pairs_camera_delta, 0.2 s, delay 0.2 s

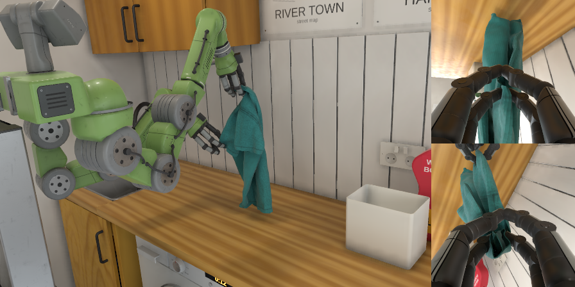R 74 -175 1310, 35 74 58, 18 -66 73, 0, tips 18 -3 147, 18 6 148, -18 5 147, -18 -11 148. L 13 13 1407, 74 67 4, 28 -36 89, 0, tips 18 3 147, 18 -6 149, -18 -5 148, -18 10 148. Base. Camera 1567, -8 -96 -27

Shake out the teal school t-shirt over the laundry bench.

R: position x=-1 y=+4 z=-7 rotation rx=-3.4 ry=-9.2 rz=-8.5 thumb thumb_x=+0 thumb_y=+26 thumb_z=-16 index index_x=+0 index_y=-37 index_z=-25 middle middle_x=+0 middle_y=-36 middle_z=-24 ring ring_x=+0 ring_y=+39 ring_z=-25 | L: position x=-33 y=-31 z=+18 rotation rx=+4.8 ry=-2.7 rz=+1.1 grip=+1 thumb thumb_x=+0 thumb_y=-27 thumb_z=-17 index index_x=+0 index_y=+40 index_z=-28 middle middle_x=+0 middle_y=+37 middle_z=-26 ring ring_x=+0 ring_y=-38 ring_z=-25 | base forward=+0 left=+0 turn_left=+0.0
